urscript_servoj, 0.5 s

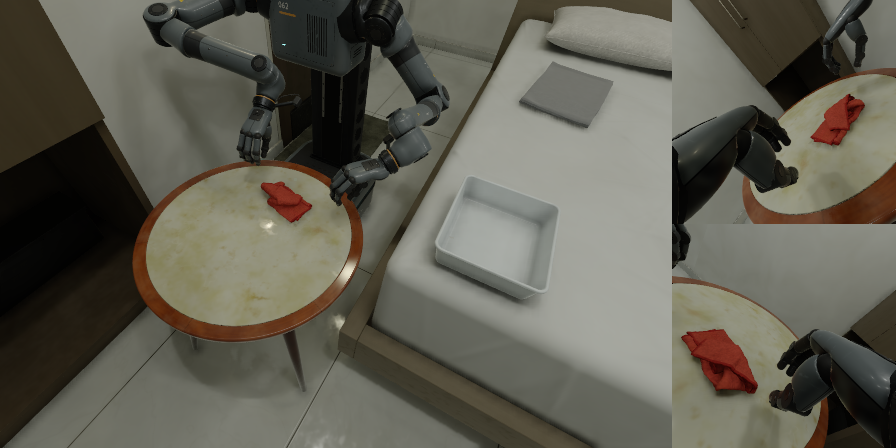R joints 72 41 -80 124 -157 83 -87, 451 42 654, 25 4 -97, 95 17 25, 33, tips 17 22 124, 26 72 125, 6 71 125, -15 72 121. L joints -21 38 20 126 83 -60 -41, 459 332 652, 31 -27 -91, -70 59 -41, 33, tips 16 -22 123, 26 -71 125, 6 -72 125, -15 -72 121. Torso joints 402. Camera 1031 609 1285, -57 -29 -77, -49 87 3
servoj([1.2599, 0.7239, -1.4020, 2.1560, -2.7330, 1.4532, -1.5204]) # right
rq_move(167) # right
set_thumb([0.017, 0.022, 0.124]) # right
set_index([0.026, 0.072, 0.125]) # right
set_middle([0.006, 0.071, 0.125]) # right
set_ring([-0.015, 0.072, 0.121]) # right
servoj([-0.3663, 0.6594, 0.3449, 2.1931, 1.4571, -1.0507, -0.7192]) # left
rq_move(166) # left
set_thumb([0.016, -0.022, 0.123]) # left
set_index([0.026, -0.071, 0.125]) # left
set_middle([0.006, -0.072, 0.125]) # left
set_ring([-0.015, -0.072, 0.121]) # left
set_torso([0.402])

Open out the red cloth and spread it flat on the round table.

servoj([1.3431, 0.4907, -1.5093, 2.0113, -2.8201, 1.5767, -1.3550]) # right
rq_move(139) # right
set_thumb([0.017, 0.017, 0.124]) # right
set_index([0.026, 0.077, 0.125]) # right
set_middle([0.006, 0.076, 0.125]) # right
set_ring([-0.015, 0.077, 0.121]) # right
servoj([-0.3666, 0.6597, 0.3455, 2.1930, 1.4572, -1.0515, -0.7181]) # left
rq_move(165) # left
